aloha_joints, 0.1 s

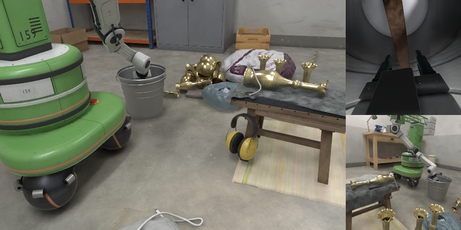R joints 45 -45 -110 31 -24 -32 137, 69 578 162, -33 45 -83, -81 -59 0, 66. Torso joints 10. Camera 826 -673 739, -37 80 -47, 92 39 -4
[0.787, -0.782, -1.913, 0.537, -0.416, -0.563, 2.386, 0.70, 0.010]

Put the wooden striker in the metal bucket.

[0.769, -0.780, -1.903, 0.568, -0.409, -0.582, 2.378, 0.70, 0.010]
